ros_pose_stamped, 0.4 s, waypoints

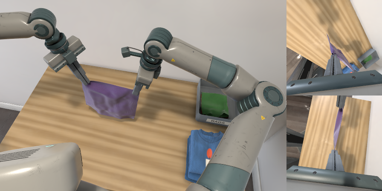R 530 -11 295, -2 26 -97, 100 8 0, 2. L 510 189 315, 2 -31 -95, 86 -48 18, 2. Base. Camera 55 -149 961, 57 13 -81, 26 -97 2
right_pose: {position: {x: 0.5302, y: -0.0108, z: 0.2954}, orientation: {x: -0.672, y: -0.729, z: -0.089, w: 0.095}}
right_gripper: {position: 0.0019}
left_pose: {position: {x: 0.5100, y: 0.1886, z: 0.3149}, orientation: {x: 0.857, y: 0.490, z: -0.067, w: 0.143}}
left_gripper: {position: 0.0022}
base: {forward: 0.0000, left: 0.0000, turn_left: 0.000}

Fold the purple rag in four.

right_pose: {position: {x: 0.5417, y: -0.0094, z: 0.2604}, orientation: {x: -0.672, y: -0.729, z: -0.089, w: 0.096}}
right_gripper: {position: 0.0000}
left_pose: {position: {x: 0.5207, y: 0.1894, z: 0.2826}, orientation: {x: 0.857, y: 0.490, z: -0.068, w: 0.143}}
left_gripper: {position: 0.0045}
